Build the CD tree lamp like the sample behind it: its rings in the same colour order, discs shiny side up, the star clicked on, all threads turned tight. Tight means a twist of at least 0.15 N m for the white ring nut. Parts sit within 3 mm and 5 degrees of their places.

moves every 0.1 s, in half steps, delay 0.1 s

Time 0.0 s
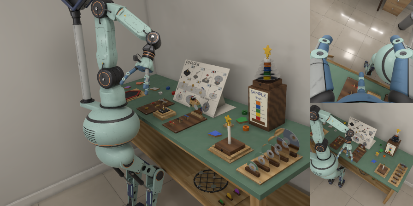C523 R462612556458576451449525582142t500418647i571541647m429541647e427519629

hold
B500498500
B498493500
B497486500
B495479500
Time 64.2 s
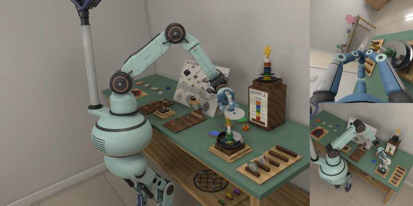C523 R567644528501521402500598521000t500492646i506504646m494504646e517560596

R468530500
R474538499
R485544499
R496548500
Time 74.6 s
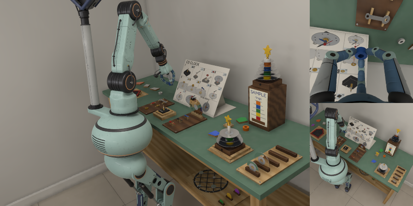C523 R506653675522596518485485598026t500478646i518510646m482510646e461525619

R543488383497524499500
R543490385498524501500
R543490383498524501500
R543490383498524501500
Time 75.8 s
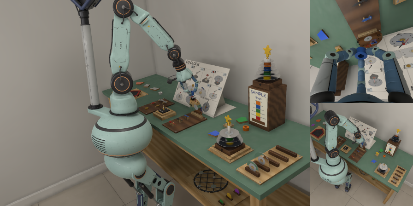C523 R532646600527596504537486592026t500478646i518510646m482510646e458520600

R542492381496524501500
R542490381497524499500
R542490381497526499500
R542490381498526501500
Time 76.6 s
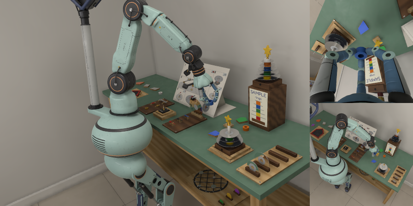C523 R549642552526596493565488575026t500478646i518510646m482510646e473524589

R541492384498524501500
R540492388498522501500
R536492398497520499500
R525500422497516499500
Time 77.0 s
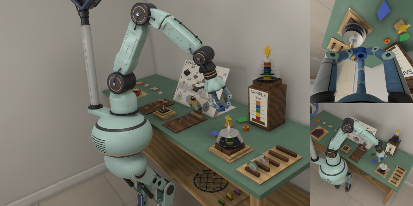C523 R558640525524596488578488561026t500478646i518510646m482510646e485531575

R517516450497512499500
R510520477t500509496i492494496m508494495
R503510492t500508497i493495497m507494496
R500502500500500500500i494495498m506495497
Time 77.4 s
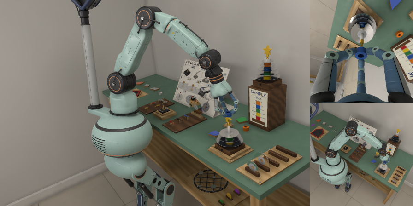C523 R561643518523596486581489557026t500478646i518510646m482510646e488535571

hold
Ri494495497
R500510500
R501526502
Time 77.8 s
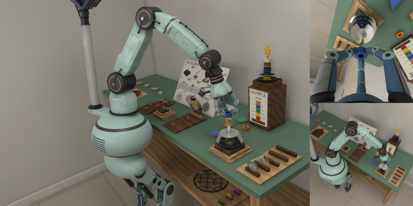C523 R561643518523596486581488557026t500478646i518510646m482510646e489535571

R501540504498500501500
R503548503
R503552501
R500558500
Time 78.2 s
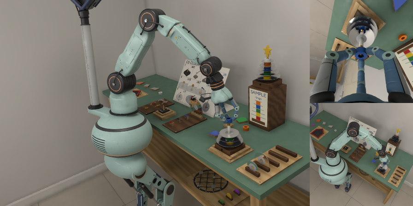C523 R561653519523596486581489557026t500478646i518510646m482510646e493539569

R500554500
R500546500
R498530501t500504499i497497499m503497499
Rt500501500i500500501m501500500
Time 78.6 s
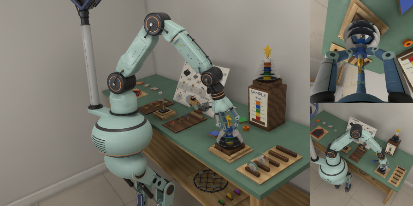C523 R561663519523596486581489557026t500478646i518510646m482510646e497542566

R500502500t500498500i502501500m498501500
Rt500496500i504502500m496502500
Rt500496499i504502499
Ri504502500m496502500
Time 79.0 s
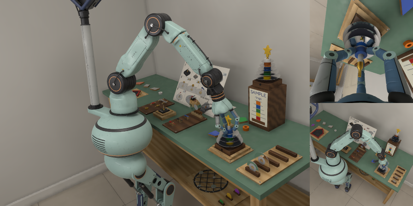C523 R561663519523596486581489557032t500475646i521511646m479511646e498543566

Rt500498500i503502500m497502500
hold
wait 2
R500480500m500501500
R500456500
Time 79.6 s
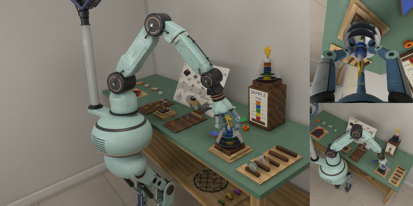C523 R561663519523596486581489557040t500472646i525514646m476513646e498543566

R500432500
R502422495
R517428468496502501500
R532452438492504501500t500504500i496498500m504498500
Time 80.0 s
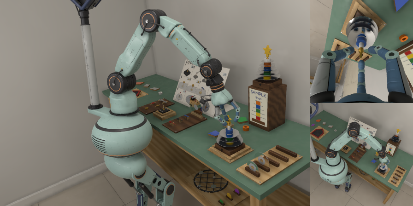C523 R562648518523596485581489557040t500472646i525514646m476514646e492537569

R543500423490506502500
R546542418487506501500t500504500i496498500m504498500
R546562418485506501500t500501500i498499500m501499500
R544566419485506499500t500504499i494497498m506496498
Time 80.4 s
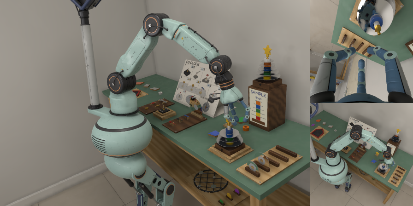C523 R570648503521595478583494555032t500476646i521512646m479512646e498544562

R540562427487506499500t500501499i498499499m502498499
R536556437489504500500t500505498i493496497m507496497
R524546456493502498500t500501500i499500500m501500500
R515538473495502498500t500504499i495497498m505497498
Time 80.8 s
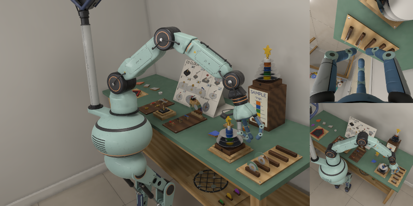C523 R579662485519593469586500552022t500479645i516509645m484509645e508562551

R506520489t500507498i491495496m509495496
R501508497t500499501i501500501m499500501
Rt500496502i506503503m494503503
Ri508505504
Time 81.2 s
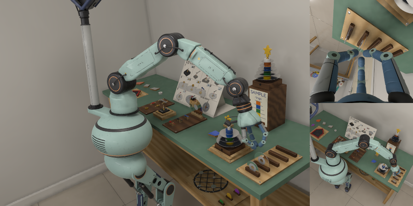C523 R580666483520592467586500551011t500484644i511506643m489506643e509565550

R502502499i505503502m495503502
R507518495
R511534489
R509540486
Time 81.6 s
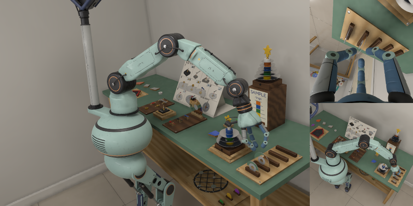C523 R581669482520592467586500551027t500478646i519511646m481511646e511568549

R506534487
R501520491
hold
hold
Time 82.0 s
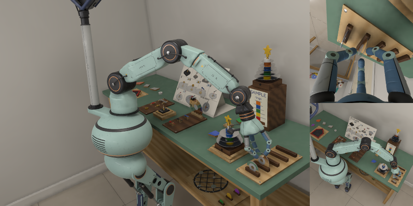C523 R582675480520592467586500551027t500478646i519511646m481511646e512572547

Rt500505500i496498500m504498500
hold
Ri496498500m504498500
Rt500505500i496498500m504498500
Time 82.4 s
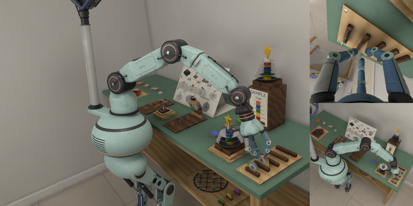C523 R582675480520592467586500551020t500482646i516509646m484509646e512572547

Ri496498500m504498500
Rt500504500i496498500m504498500
Rt500505500i496497500m504497500
Ri496497500m504497500
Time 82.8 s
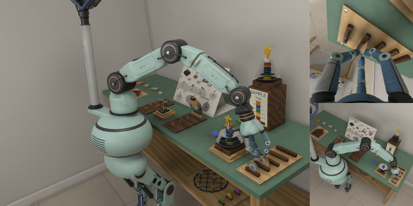C523 R582675480520592467586500551010t500488646i511507647m489507647e512572547

Rt500505500i496497500m504497500
Rt500505500i495497500m505497500
Rt500499500i495497500m501500500
Rt500502499i498499499m502499499
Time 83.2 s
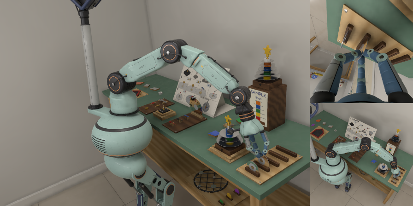C523 R582675480520592467586500551003t500491648i508505648m492505648e512572547

Rt500507496i493495495m508495495
Rt500513493i488492491m514492491
Rt500515492i485490489m516490489
hold
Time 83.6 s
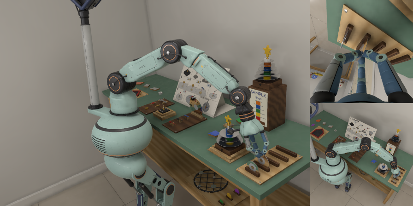C523 R582675480520592467586500551000t500492646i506504646m494505646e512572547

Rt500513493
Rm514490490
hold
R500496500
R501478502
R500458504499498503500
R495450515491494510500
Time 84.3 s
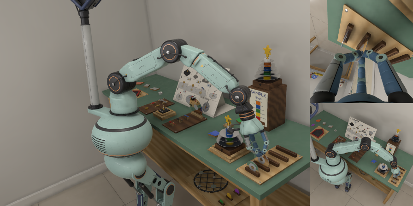C523 R582673480520592467586500551000t500492646i506504646m494504646e511571547

R493454531481488518500
R491460544471484526500i487489490m513489490
R490462551467482530500
R487462556465480533500
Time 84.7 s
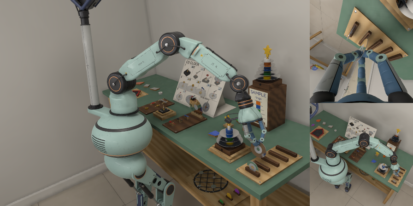C523 R580663486512589457580517557000t500492646i506504646m494504646e511563555

R487464556465480533500
R487464554465480533500
R485466555464480533500
R486466557464480533500
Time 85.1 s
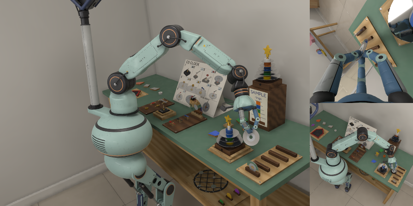C523 R576653498499575433560553559000t500492646i506504646m494504646e513557572

R487466554465482533500
R485466555465482533500
R485470555464480533500
R486478557464480533500
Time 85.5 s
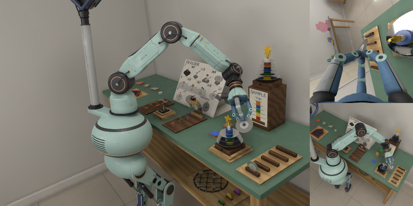C523 R573646509495556418539577550000t500492646i506504646m494504646e513555581

R485490555465480531500
R483502551468482529500
R486508546471486526500i487489490m512489491
R490510536479488519500
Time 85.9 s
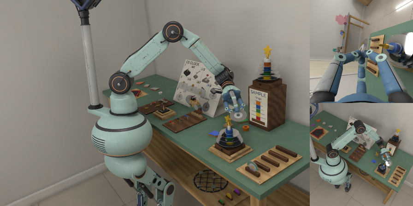C523 R569643521499530405509595530000t500492646i506504646m494504646e516558592

R492510524486492514500
R494506513492496507500
hold
hold
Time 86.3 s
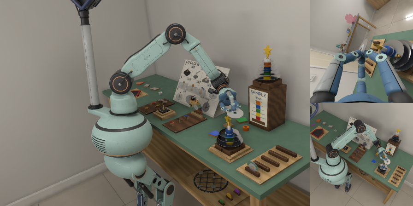C523 R568644526502521402500598521000t500492646i506504646m494504646e517561595

hold
R480510499500502500500
R463522499i488488490
R463534499
R474542499
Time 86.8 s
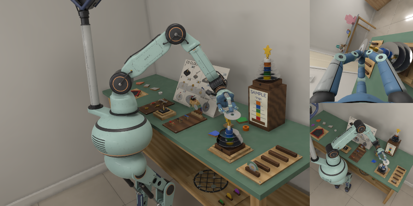C523 R564646526501521402500598521000t500492646i506504646m494504646e517561595

R487550499
R496554500
R498552501
R500544500t500511494i491491493m509492494
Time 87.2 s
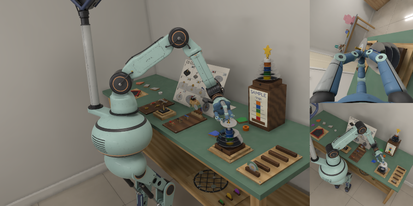C523 R560657526501520402500598520000t500492646i506503646m494504646e521567595

R500526500t500504498i497497498m503497498
Rt500499500i501500500m499500500
Rt500497500i503501500m497501500
Rt500495500i504502500m496502500
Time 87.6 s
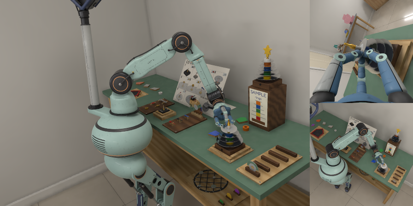C523 R560663526501521402500598521002t500490647i507504646m493505646e523572594

hold
hold
Ri502501500m498501500
Ri502501500m498501500
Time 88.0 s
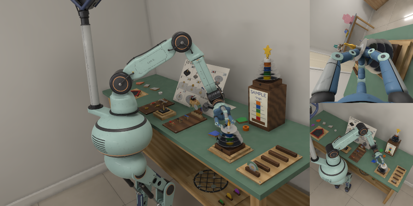C523 R560663526501521402500598521009t500486647i511506646m490506646e523572594

hold
hold
hold
hold
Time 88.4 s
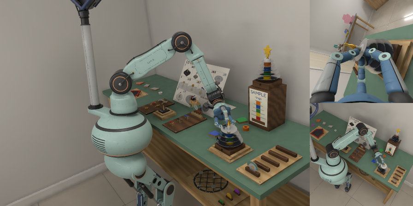C523 R560663526501521402500598521012t500486647i512507646m488507646e523572594

R500500522m499500500
R500500545502502499500
R506494549510504494500
R514488542521506488500
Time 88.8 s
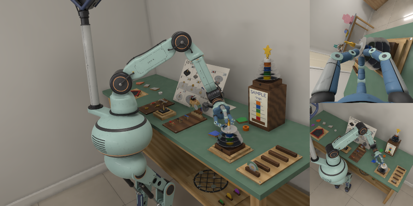C523 R560663530501521402500598521012t500486647i512507646m488507646e523571597

R519484533532510483500
R523482527540512480500t500494500i505503500m495503500
R527486526543512477500t500483500i515509500m486508500
R528492528544514476500i514508500
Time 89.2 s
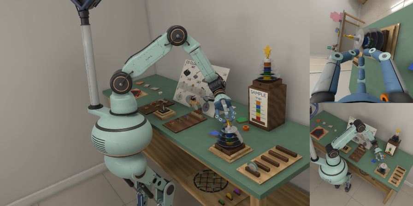C523 R564660538498542409513590541014t500485647i513507646m487508646e518562599

R530500527544514476500
R529504525544512476500
R528506528546512476500
R528506528544512476500
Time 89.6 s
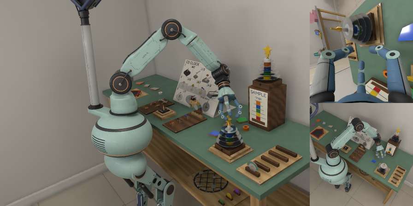C523 R571661546501572431536564568045t500469647i526515646m474515646e511552595

R528508528544512476500
R527508526544512476500
R527508526544514476500
R525510527544514476500
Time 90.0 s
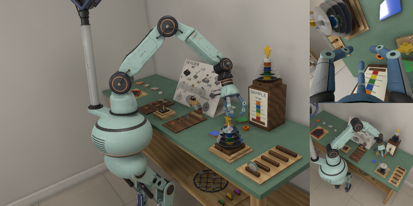C523 R578663553510590457552532579046t500469647i527515646m474515646e508548590

R528512528546512476500
R527518526544512476500
R531540518535510480500
R532562511527506485500
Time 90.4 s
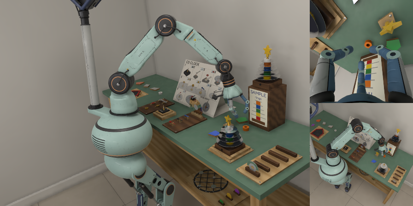C523 R585667559524596486563496578046t500469647i527515646m474515646e509549585

R526564507516502492500
R515550501
R504528500502500499500
hold
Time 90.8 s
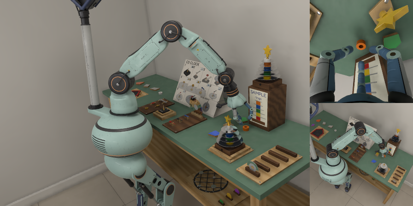C523 R590677560529595494564485576046t500469647i527515646m474515646e513556582

hold
hold
R504522499
R507542497
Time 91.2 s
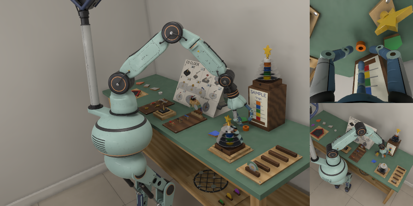C523 R590679561529595494564485576046t500469647i527515646m474515646e514556582

R509546496501498502500
R509538496
R506522498
hold
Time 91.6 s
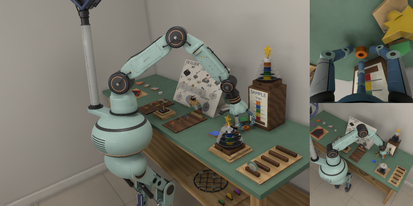C523 R592688560528596495563486576045t500470646i527515646m474515646e519564581

hold
Rt500504500i497498500m504498500
hold
Ri497498500
R503504501t500504500i497498500m504498500
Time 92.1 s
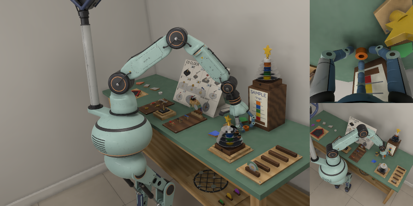C523 R592688560528596495563486576039t500473646i524514646m476514646e519564581

Ri497498500m503498500
Rt500504501i497498501m503498501
Rt500504501i497498501m504498501
Ri497498500m504498500
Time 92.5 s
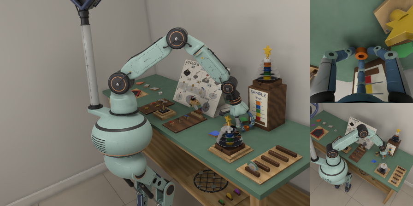C523 R592688560528596495563486576032t500476646i521512646m479512646e519564581

Rt500505500i496497500m505497500
Rt500502499i498498499m503497498
Rt500506498i492496497m508494496
Rt500510496i488493494m514492493
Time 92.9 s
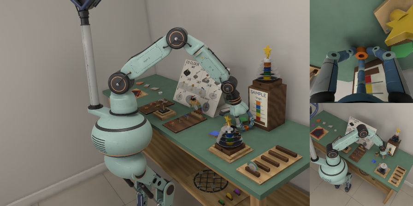C523 R592688560528596495563486576028t500479647i520511647m481511647e519564581

Rt500512495i486492493m515491492
hold
Rt500511495
Rm513491493
hold
R496492501
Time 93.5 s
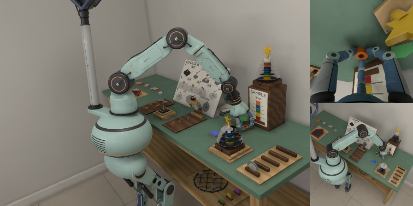C523 R592688560528596495563486576025t500479646i518511646m483511646e519564581

R491474504
R486450503t500509496i490493495m511493494
R477430502t500507497i492494496m509494496
R472418489498502501500
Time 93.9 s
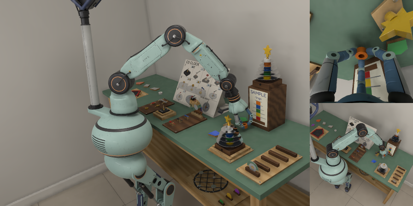C523 R590683560528596495563485576025t500479646i518511646m483511646e516559582

R465418471499506503500t500509497i491494496
R461420449501510502500t500510496i489494495m511493495
R454422432499512503500t500511495i488493494m512492494
R453426424500514504500t500512495i487492494
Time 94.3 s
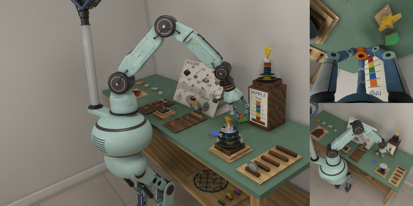C523 R583665554528596493566486573026t500479647i519511646m483511646e505546581

R452432420500514504500m513491494
R451438418499514503500
R448442415497514503500t500511495i488492494
R449452417498512505500
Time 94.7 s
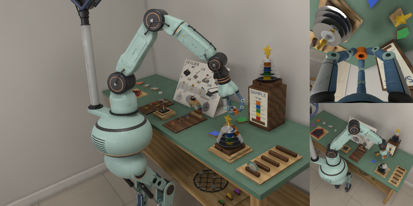C523 R571648535525596490575487565025t500479646i518511646m483510647e493536575

R454460426500512504500
R464478441499510503500
R479500461498506501500t500510496i490493495m510492495
R488512481t500509497i491494496m509493496
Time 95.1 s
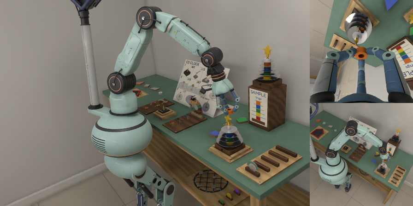C523 R562641520522597487580489560025t500479646i519511646m483510647e489535571

R498508494t500508497i492494496m508494496
hold
hold
hold
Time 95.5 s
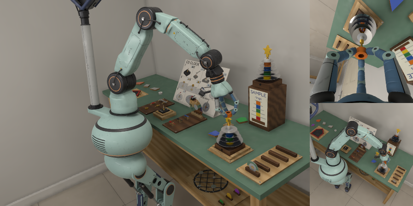C523 R561643519522597487580490559026t500479647i519510646m482510647e489535571

R500520500499500503500
R501542502
R501552502
R500554500
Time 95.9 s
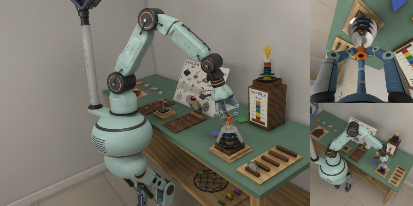C523 R561650519521597486580491559026t500479647i519510646m482510647e492538569

R500552500
R500542500t500507497i494496497m506495497
R500524500t500502499i498499499m502498499
Rt500499500i501500500m499501500
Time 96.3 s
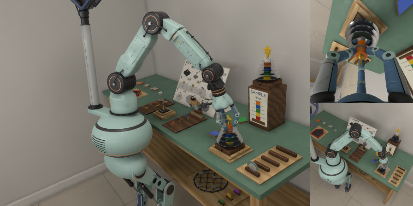C523 R561658519521597487580491559026t500478647i519511646m482510647e496541567

Rt500497500i503501500m497502500
Rt500495500i504502500m496503500
Rt500494500i506504500m493504500
Ri503503500m495503500
